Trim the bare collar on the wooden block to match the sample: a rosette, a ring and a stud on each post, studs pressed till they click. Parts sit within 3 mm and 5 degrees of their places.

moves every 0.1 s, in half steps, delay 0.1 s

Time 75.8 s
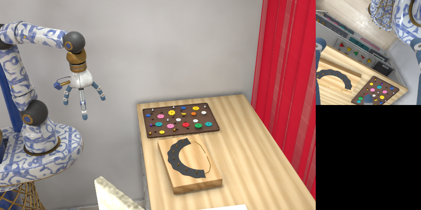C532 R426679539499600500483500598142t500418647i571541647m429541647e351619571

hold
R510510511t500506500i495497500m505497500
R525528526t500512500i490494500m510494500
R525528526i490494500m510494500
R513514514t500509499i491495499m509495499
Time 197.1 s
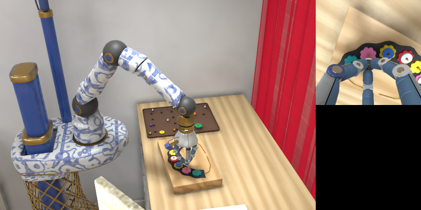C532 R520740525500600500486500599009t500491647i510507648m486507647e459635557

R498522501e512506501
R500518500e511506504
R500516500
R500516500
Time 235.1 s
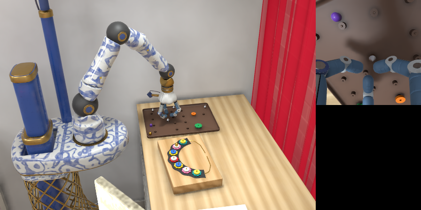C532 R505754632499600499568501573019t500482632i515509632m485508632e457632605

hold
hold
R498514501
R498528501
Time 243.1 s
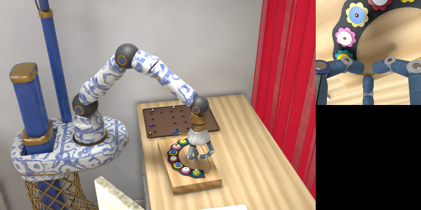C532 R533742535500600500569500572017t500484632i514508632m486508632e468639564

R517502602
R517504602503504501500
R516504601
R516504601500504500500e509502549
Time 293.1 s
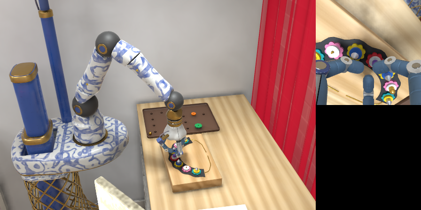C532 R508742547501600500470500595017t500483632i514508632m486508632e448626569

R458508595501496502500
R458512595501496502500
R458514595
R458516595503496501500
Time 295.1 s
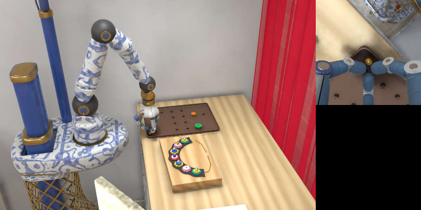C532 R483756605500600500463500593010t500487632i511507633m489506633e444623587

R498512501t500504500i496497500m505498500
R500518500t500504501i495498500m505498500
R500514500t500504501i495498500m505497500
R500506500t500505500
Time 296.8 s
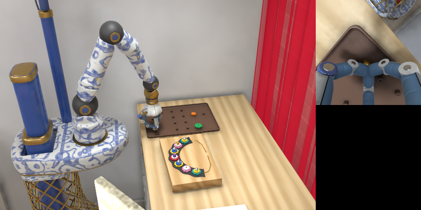C532 R488759615500600500463500593000t500493632i506503633m494504633e452627593

R505498515
R503494505
Rt500505497i492496495m507495494
Ri491495494m508495494
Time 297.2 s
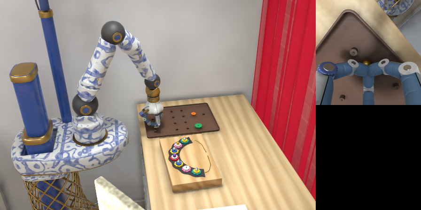C532 R489759618500600500463500593000t500494632i506503633m494504633e452627594

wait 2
Rt500504497i493496494m507496494
Rt500498499i500500497m500500497
Rt500491500i507504499m493504499
Rt500489501i509505500m491505500
Rt500491501i508505501
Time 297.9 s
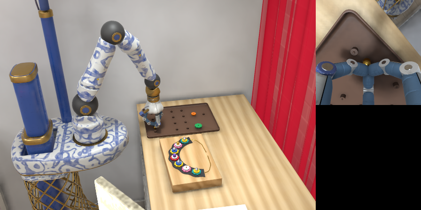C532 R489759618500600500463500593005t500488632i509505631m491505632e452627594

hold
hold
hold
R499506498
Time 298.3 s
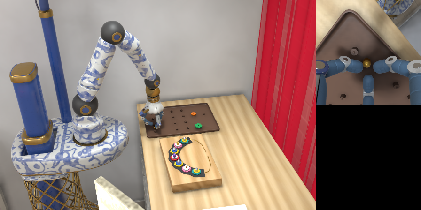C532 R489759618500600500463500593020t500482633i515509633m485509633e452627594

R499516494
R501518493
hold
hold
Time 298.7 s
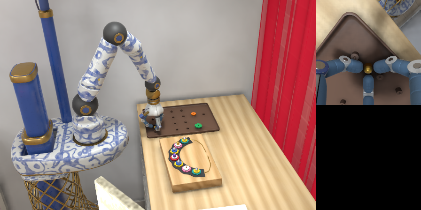C532 R489761617500600500463500593020t500482633i515509633m485509633e454628594

hold
Rt500506500i496497500m505497500
hold
Ri496497500
Rt500505500i495497500m505497500
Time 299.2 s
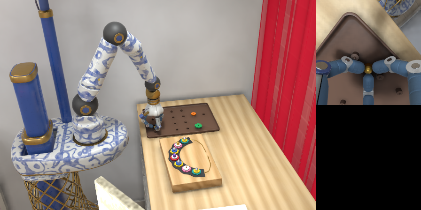C532 R489761617500600500463500593011t500487633i512507633m489507633e454628594

Rt500499500i499500500m503498500
Rt500501498i497499497m503498497
Rt500503497i494497495m506497495
Rt500505497i493496495m506497494
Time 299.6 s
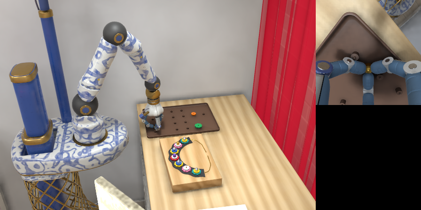C532 R489761617500600500463500593008t500487632i511506632m490505633e454628594

R500496500t500503498i495497497m505498496
R500486500
R500478500
R500472500
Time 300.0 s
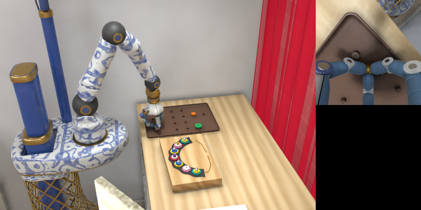C532 R489759617500600500463500593008t500487632i511506632m490505632e452627593

R505468487t500504498
R513466465
R520464444i495497496
R527462426m505497496
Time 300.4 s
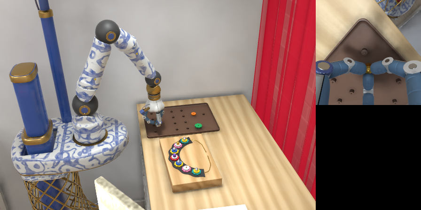C532 R492751610500600500463500593008t500488632i511506632m490505633e446624588

R531464415t500504497i494496496m506497496
R534468411i494496495m507496495
R534472411t500505497
R535476409
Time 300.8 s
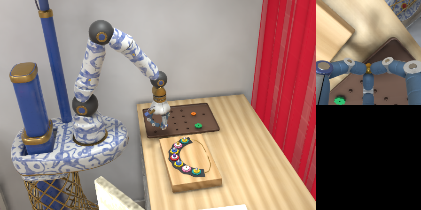C532 R498744591500600501463499593008t500488632i511506632m490505632e442623582

R534480407
R534486407
R534490407
R536492406
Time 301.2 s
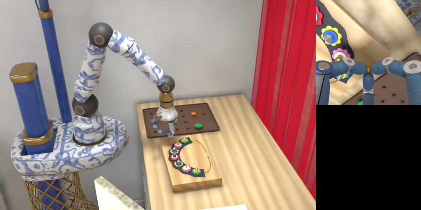C532 R505741573500600501463499593008t500488632i511506632m490505632e444623577

R536492406497500499500
R534496407
R534498407
R536500406
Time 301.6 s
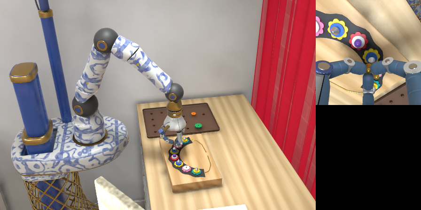C532 R513740550500600501463499593008t500488632i511506632m490505632e451627568

R534502411
R529502420
R524502434
R519504447
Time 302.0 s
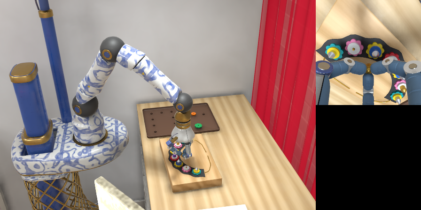C532 R518740533499600501463499593008t500488632i511506632m490505632e456632561

R513502465
R507500486i494495496
hold
hold
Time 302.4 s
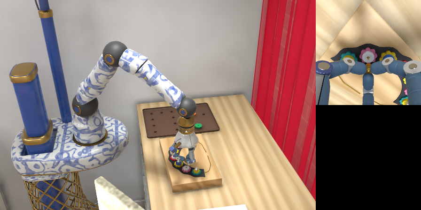C532 R521741527500600500463500593008t500488632i511506632m490505632e458635557

hold
R497514499
R499528498
R501528497e515508500
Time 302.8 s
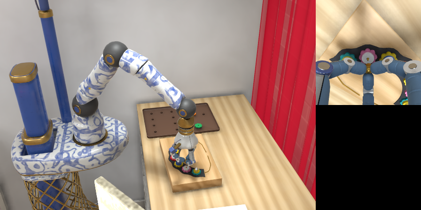C532 R521744527500600500463500593008t500488632i511506632m490505632e459636556

R500520500
R499514503
R501510502
R501506502
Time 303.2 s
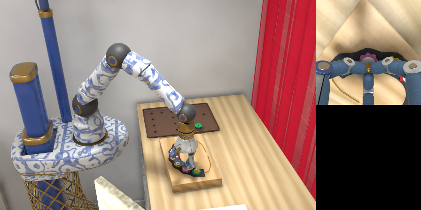C532 R521747527500600500463500593008t500488632i511506632m490505632e461636556

R500504500
hold
hold
hold
R500504500
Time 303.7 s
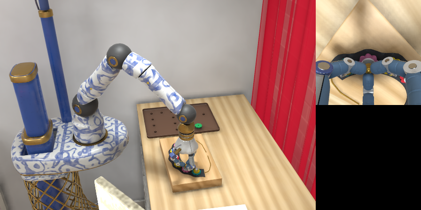C532 R521748527500600500463500593008t500488632i511506632m491505632e462637556

R500510500
R500514500
R500518500
R500518500t500505497i494495496m506496496
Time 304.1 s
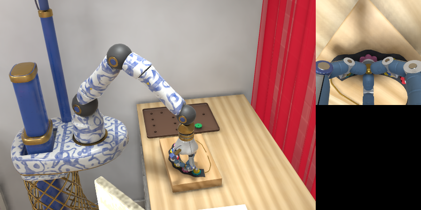C532 R521749527500600500463500593008t500488632i512506632m490506632e462637556

hold
Ri492497496m507496496
hold
R498512501t500503498i494497497m505497497
R498504501t500501499i498499499m502499499
R498498501t500499500i501500500m499500500
R500496500t500499500i501501500m499501500
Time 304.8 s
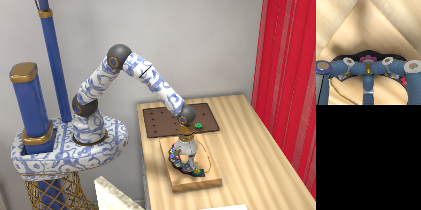C532 R521749527500600500463500593009t500487631i512506631m490505631e462637556

R500494500t500498500i502501500m498501500
R500484500t500497500i502501500m498502500
R498472501t500494500i505503500m494504500
R497456503t500488502i510506501m489507501
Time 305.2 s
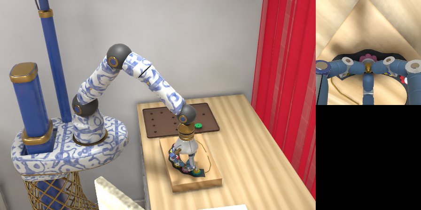C532 R521747527500600500463500593014t500484631i514507631m488507632e461636557

R493442508t500484503i514509502m485508501
R484430523t500484506i516510508m483509507
R476424538t500488506m488507507
R465428554
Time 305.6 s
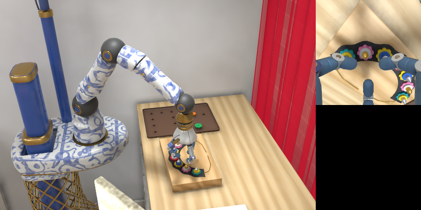C532 R518733531501600500463500593050t500467636i529516636m472516636e452629562

R455438565
R450452572t500498502m499501501
R453466570t500499500
R463478557
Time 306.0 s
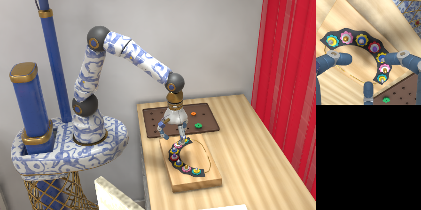C532 R510722543501600499463501593059t500463639i533519639m468519639e441623571

R471488542t500500499
R484496523
Rt500500501
R500500500
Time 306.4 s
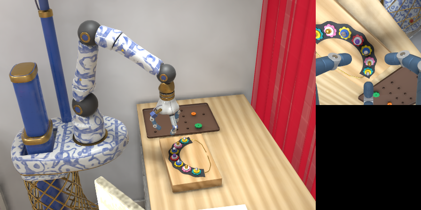C532 R504718553501600500463501593060t500462639i533519639m467519640e434620576

hold
hold
hold
hold
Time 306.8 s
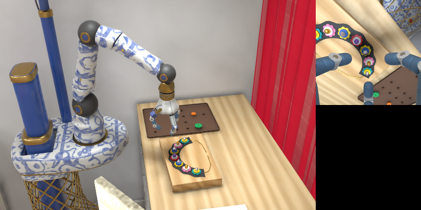C532 R504718553500600500463500593060t500462640i533519639m467519640e434620576

hold
hold
hold
hold
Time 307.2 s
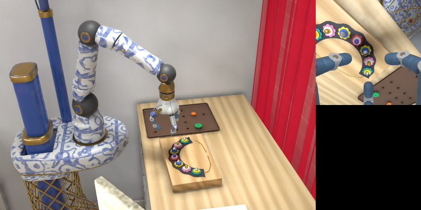C532 R504718553500600500463500593060t500462640i533519639m467519640e434620576

hold
hold
hold
hold
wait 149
done
